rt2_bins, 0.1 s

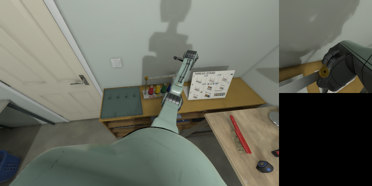R 870 -64 283, 0 0 -100, 96 -28 0, 45, tips 20 23 149, 31 87 150, 8 87 150, -14 50 74. Base. Head 24 54. Camera 97 30 865, 54 24 -81, 41 -91 0

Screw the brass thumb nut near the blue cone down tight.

0 128 128 131 128 128 128 155 128 128 128 128 129 128 128 128 128 128 128 129 128 128 128 128 128
